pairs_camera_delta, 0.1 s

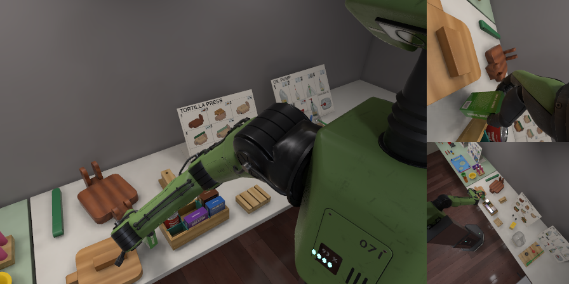R -240 298 986, 41 37 83, -74 -40 54, 50, tips 16 13 125, 23 78 125, 6 77 125, -10 42 57. Base. Camera 1668, -3 -81 -59

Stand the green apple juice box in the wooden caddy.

position x=-7 y=-30 z=-30 rotation rx=+3.5 ry=-2.3 rz=-1.3 grip=-15 thumb thumb_x=+2 thumb_y=+38 thumb_z=-10 index index_x=-2 index_y=-20 index_z=-4 middle middle_x=+0 middle_y=-19 middle_z=-6 ring ring_x=+0 ring_y=+0 ring_z=+0 | base forward=+0 left=+0 turn_left=+0.0
